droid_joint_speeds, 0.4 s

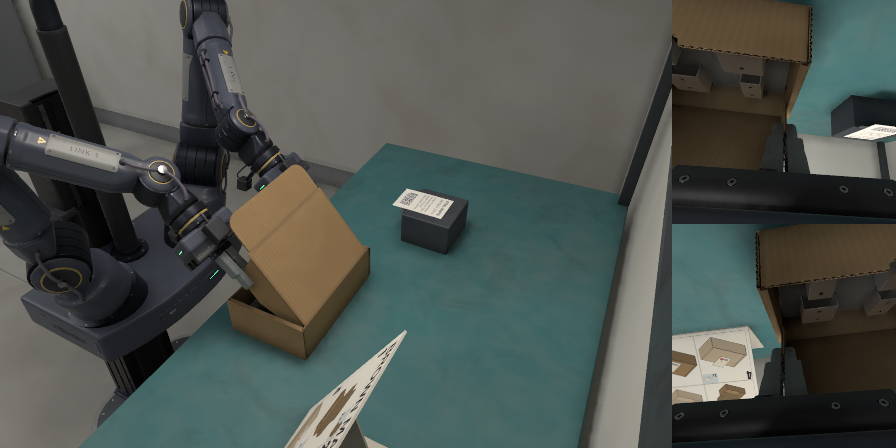R joints -52 5 -18 126 -76 38 86, 449 -109 133, 75 -1 -66, 3 100 2, 2. L joints -60 6 -27 126 -75 37 85, 450 111 133, 75 1 -66, -3 100 -2, 2. Torso joints 453. Base. Camera 919 -594 724, -41 69 -59, 87 49 -4

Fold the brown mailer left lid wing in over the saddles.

[-0.01, 0.00, 0.00, 0.06, -0.16, 0.00, 0.17, 1.00, -0.01, 0.00, 0.00, 0.06, -0.17, -0.03, 0.17, 0.78, 0.000, 0.000, 0.000, 0.000]
